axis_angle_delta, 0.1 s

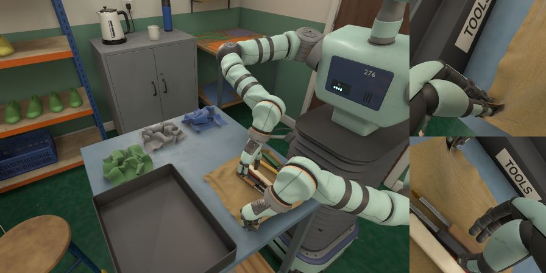R 489 -28 49, -24 -3 -97, 96 10 -25, 25, tips 12 21 104, 18 59 105, 3 59 105. L 599 111 25, -13 6 -99, -90 42 14, 0, tips 14 -36 106, 20 -43 106, 6 -40 106. Base. Camera 881 332 576, -42 -68 -60, -85 53 -1

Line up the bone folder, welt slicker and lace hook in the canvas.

right position: -2.9 0.2 0.3; rotation: 0.10 -0.99 0.06 4.8; gripper: 2.6; thumb: 0.0 0.0 0.0; index: 0.0 -0.1 0.0; middle: 0.0 -0.1 0.0
left position: 0.0 0.0 0.0; thumb: 0.1 -2.6 -1.1; index: -0.5 1.7 -0.8; middle: -0.2 0.8 -0.5
base: 0.0 0.0 0.0
